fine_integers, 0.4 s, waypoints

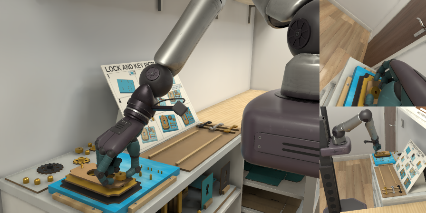R 408 127 48, 6 -1 -100, 20 98 0, 19, tips 18 23 107, 17 70 108, 6 43 74, -10 40 66, -22 39 59. Base. Camera 7 582 346, 53 -82 -22, -84 -55 0
40762,12663,4806,3169,30624,-57,1883,1839,2274,10682,1688,6996,10756,639,4318,7376,-1009,4046,6565,-2165,3921,5921,0,0,0

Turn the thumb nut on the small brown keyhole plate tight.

41058,12060,4757,-14130,27753,232,1581,1538,2527,10582,1696,7019,10773,640,4319,7387,-1013,4053,6573,-2142,3913,5918,25,-9,-4
